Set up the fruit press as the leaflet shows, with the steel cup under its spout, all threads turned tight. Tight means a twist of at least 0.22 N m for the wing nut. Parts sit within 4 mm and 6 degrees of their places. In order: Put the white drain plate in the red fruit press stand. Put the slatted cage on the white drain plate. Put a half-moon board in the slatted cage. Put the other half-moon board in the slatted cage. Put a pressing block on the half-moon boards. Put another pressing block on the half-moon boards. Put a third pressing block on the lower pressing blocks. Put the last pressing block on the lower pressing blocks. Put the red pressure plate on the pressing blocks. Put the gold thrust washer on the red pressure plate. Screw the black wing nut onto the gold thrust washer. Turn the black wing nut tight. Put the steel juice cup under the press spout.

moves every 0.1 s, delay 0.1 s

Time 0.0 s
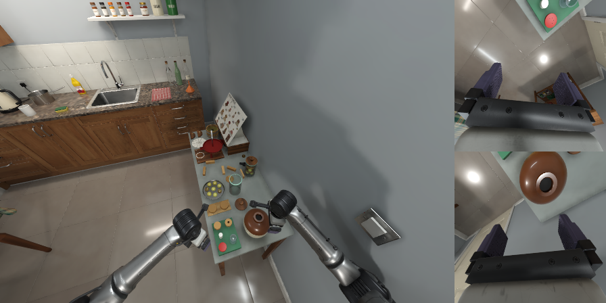C546 R555680316497600504510496599094e606653253 L473680297504600501583497444094e415639237 E483546

hold
R500497500 L500497500
R500490500e500491500 L500490500e500491500
R500482500e500482500 L500481500e500482500
R500476501e500477500 L500476501e500476500
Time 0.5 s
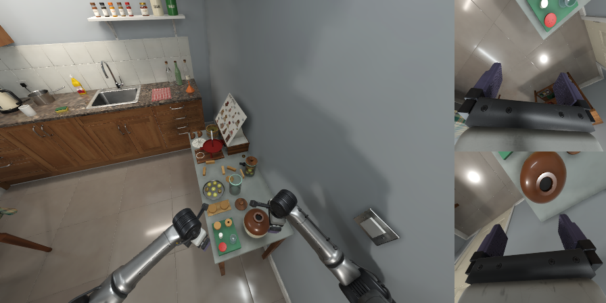C546 R555677316497600504510496599094e606651253 L473676296504600501583497444094e414636237 E483546

R500476500e500477501 L500476500e500477501
R500478500e500478500 L500478500e500478500
R500485500e500480499 L500485500e501481499
R500494500 L500494500
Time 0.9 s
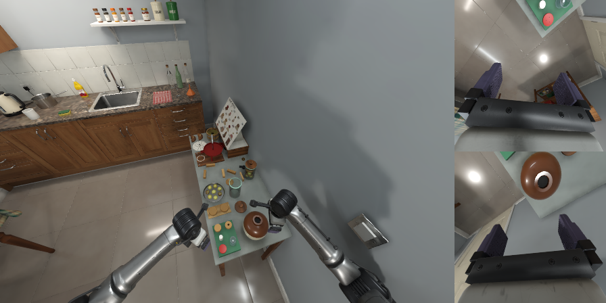C546 R550679315497600504510496599094e601652251 L468678295504600501583497444094e409638236 E483546

hold
hold
hold
hold
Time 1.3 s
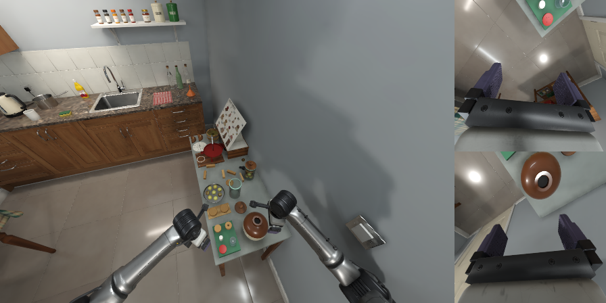C547 R550682313497600504509496600094e603655251 L469681293504600501584497445094e411640233 E483546

hold
L501500499500501499500
L503502498500502498500
L505504496500504495500e496499497
L508505493500506493500e493498496
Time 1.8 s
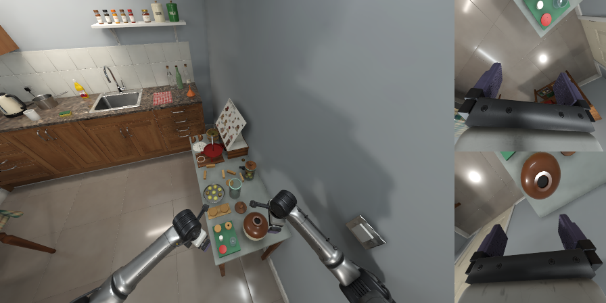C547 R550682313497600504509496600094e603655251 L470682292508600501582494443094e411640232 E483546

L509505491501508490500e490498495
L512507488501509488500e489499492
L514507485501509486500e488498491
L517506482501510483500e486497490
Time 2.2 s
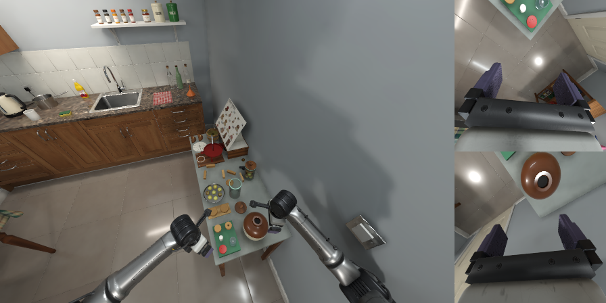C547 R550681313497600504509496600094e603655251 L475685287524597500572483433094e406639229 E483546

L518505480502510481500e484496488
L517503478502509479500e483496487
L517500476503508478500e482495485
L517498476503506476500e481494484
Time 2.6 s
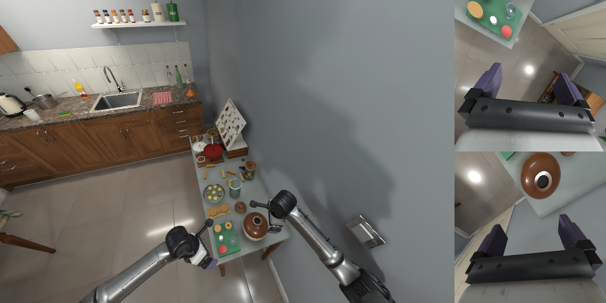C547 R550682313497600504509496600094e603655251 L482686278550586499555467424094e399638224 E483546

L515495476504503475500e480493483
L511492478505500476500e480493481
L507490479505496477500e479492480
L503489482505492477500e479490479
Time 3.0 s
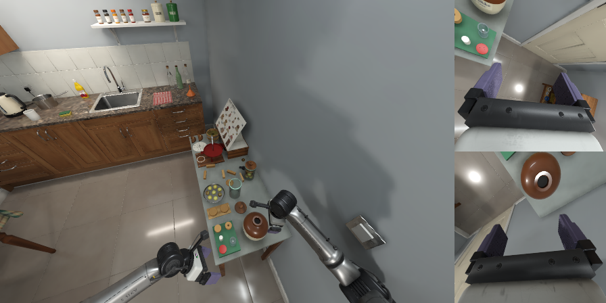C547 R550682313497600504509496600094e603655251 L488683269576565504541456420094e391635216 E483546

L497489486505488479500e480489478
L491490491506484483500e481489478
L484494494505481486500e481488477
L478497496505478490500e482488477
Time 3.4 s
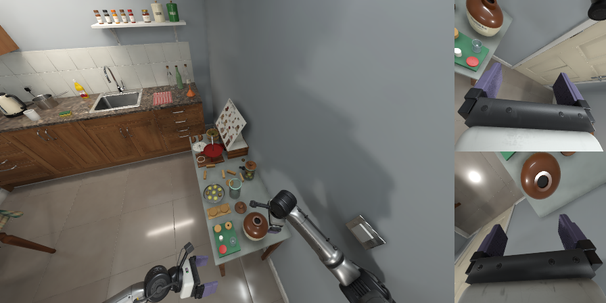C547 R550682313497600504509496600094e603655251 L485680264587542525546451426094e383630207 E483546

L470501498504475495500e483487476
L464506497502474499500e484487477
L459511495500474503500e485486477
L454516492499474508500e487486478
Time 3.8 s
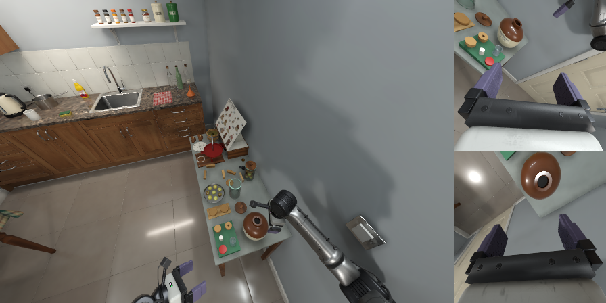C547 R550682313497600504509496600094e603655251 L470681263573539556568452445094e376624197 E483546

L452518488497474511500e488486479
L450519484495476513500
L450519480494478515500
L451518476493481516500
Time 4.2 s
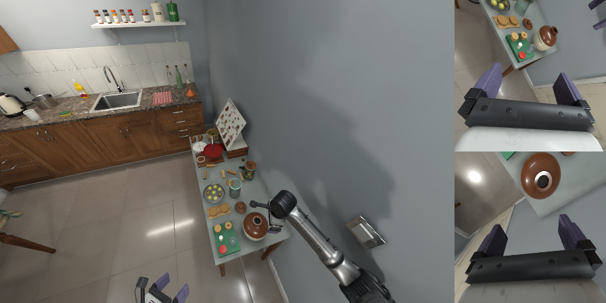C547 R550682313497600504509496600094e603655251 L450689256541554574590464475094e372618189 E483546

L454518473492483517500
L458515472491485516500
L463512472491487515500
L468510473491490513500
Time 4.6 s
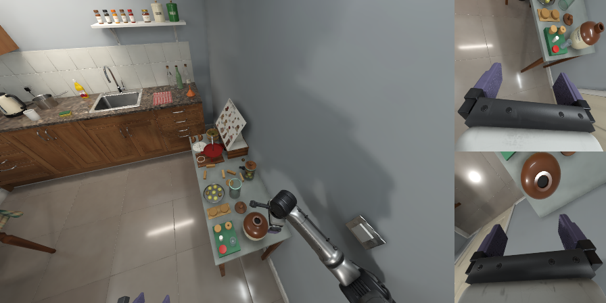C547 R550682313497600504509496600094e603655251 L432695244511569572599485499094e369614182 E483546

L474508476492492511500
L480505481494494509500
L485503486495496507500
L491502491497497504500
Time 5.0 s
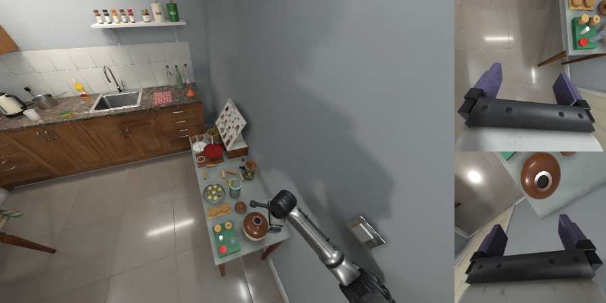C547 R550682313497600504509496600094e603655251 L423698236495576565600498509094e368611178 E483546

hold
hold
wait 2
R500500499500499500500
R497502494500495499500
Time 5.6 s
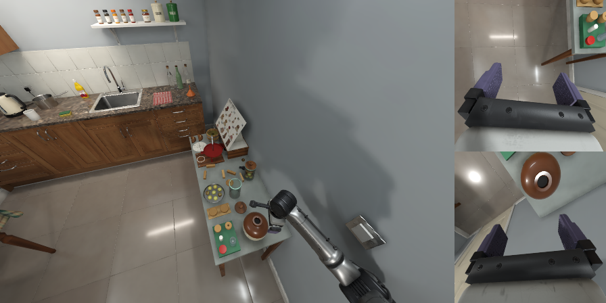C547 R550682313497600504509496600094e603655251 L422698235493576564599500511094e368611178 E483546

R492507484500487498500e500503492
R486512470500477497500e499506485
R481515457499468496500e499508479
R479516448499461496500e500508475
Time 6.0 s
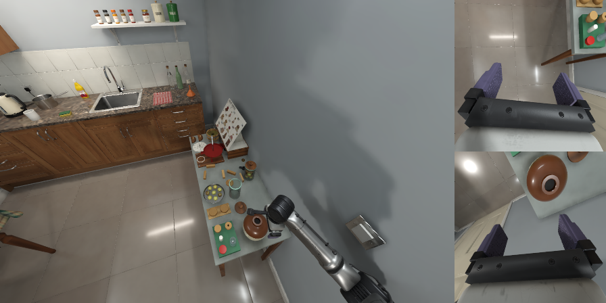C547 R546685305499600503485496599094e603657245 L422698235493576564599500511094e368611178 E483546

R477514442498457497500e500508472
R477511439498457498500e500507471
R479507442498460500500e500506473
R484504450498465501500e501505476
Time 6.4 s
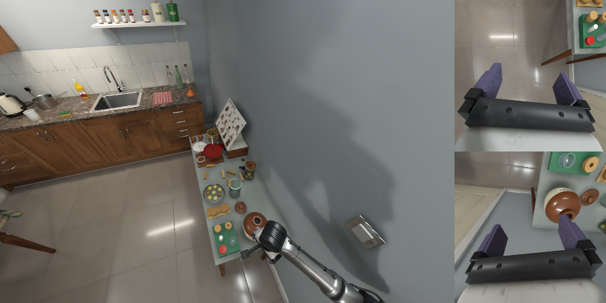C547 R537690281502600502432500573094e603660234 L422698235493576564599500511094e368611178 E483546

R489502462498473501500e501503482 L500500500
R493500477499484501500e500501489
R497500491
R499500498
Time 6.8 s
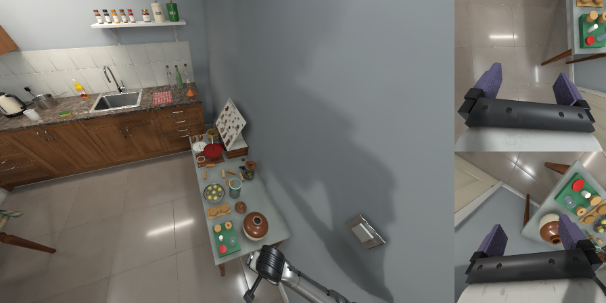C547 R533691267500600500412500547094e604660228 L422698235493576564599500511094e368611178 E483546

R500500500499500500500
hold
R500500501500500500500
B501500499
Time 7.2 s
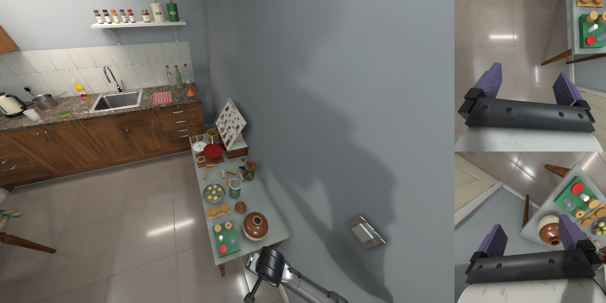C547 R533691267500600500411500547094e604660228 L422698235493576564599500511094e368611178 E483546

B504500497
B508500494
B512500491
B515500488
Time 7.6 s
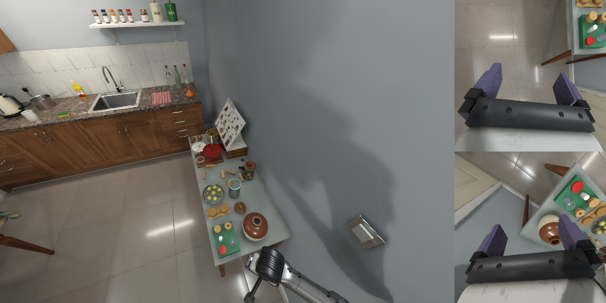C546 R533689269500600500412500548094e603659230 L422696238494576564600500509094e366609184 E483546

B518500485
B522501482
B526501480
B530501477
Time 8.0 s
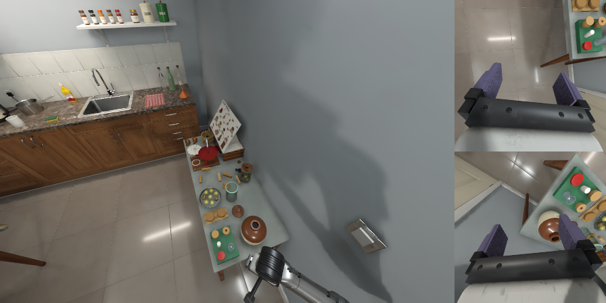C546 R531688270500600500413500550094e600657230 L419695242496576564600500507094e362608190 E483546

B533502475
B536503472
B539504470
B543505468
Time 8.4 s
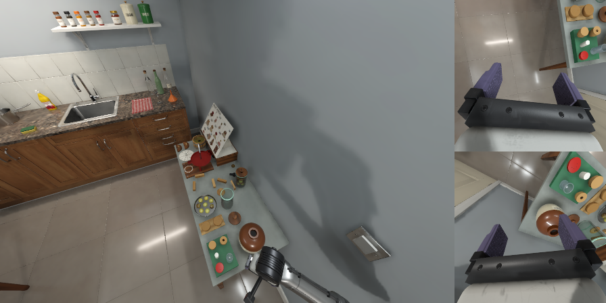C546 R532690276500600500413500550094e601660236 L420698248496576564600500507094e363610197 E483546

B547507466
B550509464
B553510462
B556512460
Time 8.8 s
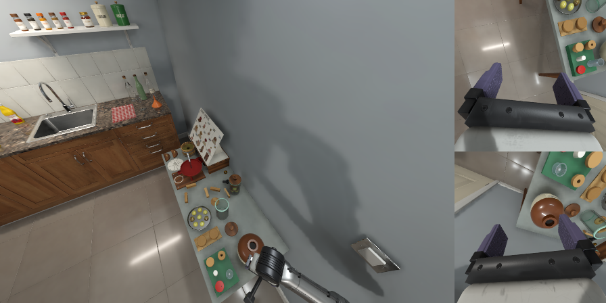C546 R534689273500600500413500549094e603658235 L422696244495576564600500508094e365609193 E483546

B559515458
B561518456
B563520455
B565522454
